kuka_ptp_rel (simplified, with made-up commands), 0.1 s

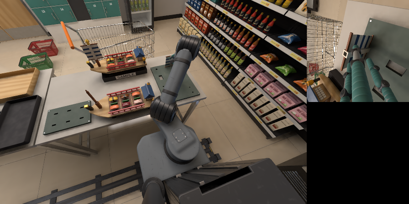R joints -13 56 50 82 59 36 -78, 742 -266 105, 70 0 -71, -36 -87 -35, 46. Torso joints 724. Base. Camera 6 148 727, 50 -16 -85, -30 -95 0

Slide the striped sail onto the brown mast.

PTP_REL {A1 0.50, A2 -1.16, A3 0.71, A4 -1.01, A5 -0.24, A6 -0.42, A7 1.01}
